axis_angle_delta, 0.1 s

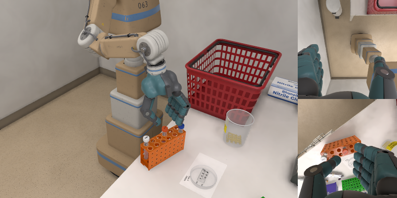R 566 -566 1083, 18 7 -98, 56 82 16, 37, tips 0 -33 180, 43 30 183, 14 30 183, -14 30 183, -43 30 183. L 281 336 1388, 0 0 -100, 0 -100 0, 156, tips 0 97 180, 43 -93 183, 14 -93 183, -14 -93 183, -43 -93 183. Camera 882 -1159 1617, -45 69 -57, 83 56 2

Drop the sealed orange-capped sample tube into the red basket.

right position: -0.1 -0.1 -2.8; rotation: -0.54 -0.84 -0.11 0.2; gripper: 3.4; thumb: 0.0 0.2 0.0; index: 0.0 -0.2 0.0; middle: 0.0 -0.2 0.0; ring: 0.0 -0.2 0.0; little: 0.0 -0.2 0.0
left position: 0.0 0.0 0.0
